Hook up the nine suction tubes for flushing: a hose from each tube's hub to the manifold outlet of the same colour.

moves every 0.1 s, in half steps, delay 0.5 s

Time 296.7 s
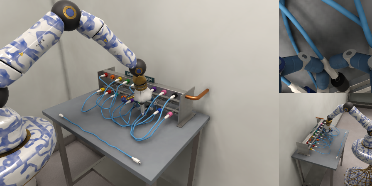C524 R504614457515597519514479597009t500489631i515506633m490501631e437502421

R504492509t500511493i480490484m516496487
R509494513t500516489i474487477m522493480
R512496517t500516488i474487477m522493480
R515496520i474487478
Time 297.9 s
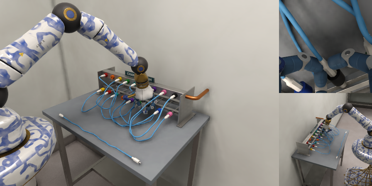C524 R506613459515597518514479597007t500489631i514504631m492497630e437504423

R495496497t500509495i484493491m511501492
Rt500507496m510501493
Ri486493491
Rt500506496i486493492m509501494
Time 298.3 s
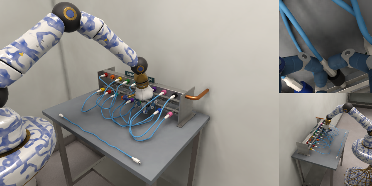C524 R506613459515597519514479597007t500489631i514504632m492497631e437503423

Ri487493492
R499498498t500502498i491495495m505503497
R497498497t500494500i499500497m496508499
R495498495t500488501i505503499m490511501
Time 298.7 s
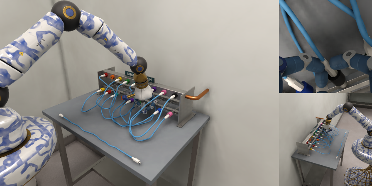C524 R505613459515597519514479597006t500490632i513507633m491499631e436502423

R495498495t500488501i506503499m489510501
R495496495t500491501i507502500m491509501
R492492492t500497500i503501500m494507501
R484480482m497506500
R473466475500496500500t500501500m499504500
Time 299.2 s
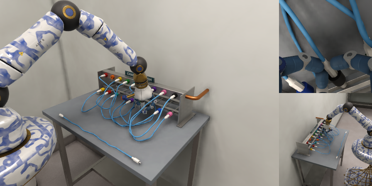C524 R505613458515597519514479597011t500488631i514509633m489501631e436502422

R451460473499486498500m500502500
R430462476497476497500
R421472486495468497500m501500500
R421486495495464497500m502498500
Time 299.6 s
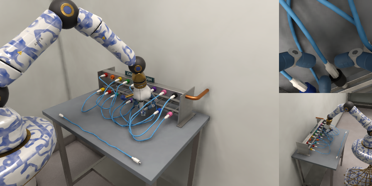C524 R503611456515597519514479597031t500477633i520511632m479512632e435500421

R423498503494462499500m502497500
R422502507494462499500m502497500
R423504512494462499500
R423504512492462498500
